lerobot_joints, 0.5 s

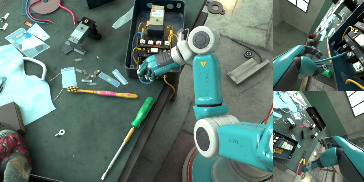R joints 117 44 -66 93 -100 104 -134, 376 -153 353, 0 0 -100, 100 0 0, 63, tips 10 -8 81, 14 69 82, 3 70 83, -8 70 80, -19 69 68. L joints 30 -1 -49 102 -43 -113 65, 357 53 70, 20 28 -94, -73 -60 -33, 22, tips 10 -15 82, 16 -47 82, 4 -47 83, -6 -27 43, -14 -26 39. Torso joints 358. Camera 183 343 719, 25 -33 -91, -87 -49 -6
{"right_j1.pos": 117.4, "right_j2.pos": 44.0, "right_j3.pos": -66.4, "right_j4.pos": 93.2, "right_j5.pos": -99.8, "right_j6.pos": 103.9, "right_j7.pos": -134.1, "right_grip.pos": 100, "right_thumb_x.pos": 9.8, "right_thumb_y.pos": -7.6, "right_thumb_z.pos": 81.3, "right_index_x.pos": 13.9, "right_index_y.pos": 69.4, "right_index_z.pos": 82.1, "right_middle_x.pos": 2.6, "right_middle_y.pos": 69.8, "right_middle_z.pos": 82.7, "right_ring_x.pos": -8.3, "right_ring_y.pos": 70.1, "right_ring_z.pos": 80.3, "right_little_x.pos": -18.6, "right_little_y.pos": 68.6, "right_little_z.pos": 67.6, "left_j1.pos": 30.3, "left_j2.pos": -1.2, "left_j3.pos": -48.7, "left_j4.pos": 102.1, "left_j5.pos": -42.8, "left_j6.pos": -113.2, "left_j7.pos": 64.6, "left_grip.pos": 34, "left_thumb_x.pos": 9.9, "left_thumb_y.pos": -15.1, "left_thumb_z.pos": 81.9, "left_index_x.pos": 15.6, "left_index_y.pos": -46.8, "left_index_z.pos": 82.5, "left_middle_x.pos": 4.4, "left_middle_y.pos": -46.6, "left_middle_z.pos": 82.6, "left_ring_x.pos": -6.3, "left_ring_y.pos": -26.9, "left_ring_z.pos": 43.2, "left_little_x.pos": -13.9, "left_little_y.pos": -25.8, "left_little_z.pos": 39.3, "t1.pos": 357.8}

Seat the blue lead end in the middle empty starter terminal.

{"right_j1.pos": 117.4, "right_j2.pos": 44.0, "right_j3.pos": -66.4, "right_j4.pos": 93.2, "right_j5.pos": -99.8, "right_j6.pos": 103.9, "right_j7.pos": -134.1, "right_grip.pos": 100, "right_thumb_x.pos": 9.8, "right_thumb_y.pos": -7.6, "right_thumb_z.pos": 81.3, "right_index_x.pos": 13.9, "right_index_y.pos": 69.4, "right_index_z.pos": 82.1, "right_middle_x.pos": 2.6, "right_middle_y.pos": 69.8, "right_middle_z.pos": 82.7, "right_ring_x.pos": -8.3, "right_ring_y.pos": 70.0, "right_ring_z.pos": 80.3, "right_little_x.pos": -18.6, "right_little_y.pos": 68.6, "right_little_z.pos": 67.6, "left_j1.pos": 30.5, "left_j2.pos": -1.8, "left_j3.pos": -49.4, "left_j4.pos": 104.5, "left_j5.pos": -43.8, "left_j6.pos": -115.8, "left_j7.pos": 62.9, "left_grip.pos": 34, "left_thumb_x.pos": 10.3, "left_thumb_y.pos": -14.7, "left_thumb_z.pos": 82.2, "left_index_x.pos": 15.5, "left_index_y.pos": -46.8, "left_index_z.pos": 82.5, "left_middle_x.pos": 4.4, "left_middle_y.pos": -46.4, "left_middle_z.pos": 82.5, "left_ring_x.pos": -6.3, "left_ring_y.pos": -26.1, "left_ring_z.pos": 43.9, "left_little_x.pos": -13.7, "left_little_y.pos": -25.8, "left_little_z.pos": 39.3, "t1.pos": 357.8}
